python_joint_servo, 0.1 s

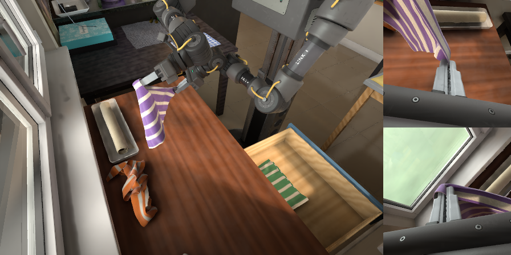R joints 65 -3 -82 84 -11 -101 129, 650 48 1186, 87 -24 -42, -43 -78 -45, 2. L joints 27 3 -86 102 67 -69 1, 470 -65 1007, 72 -27 -64, -35 -94 0, 2. Torso joints 940. Camera 783 602 1606, -32 -57 -76, -86 51 -1
right.servo_j([1.128, -0.057, -1.422, 1.461, -0.194, -1.757, 2.253])
right.gripper.move(0.002)
left.servo_j([0.474, 0.051, -1.500, 1.787, 1.169, -1.208, 0.023])
left.gripper.move(0.002)
torso.move(0.940)

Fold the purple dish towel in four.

right.servo_j([1.130, -0.056, -1.426, 1.461, -0.193, -1.755, 2.257])
right.gripper.move(0.000)
left.servo_j([0.474, 0.051, -1.500, 1.786, 1.168, -1.208, 0.024])
left.gripper.move(0.000)
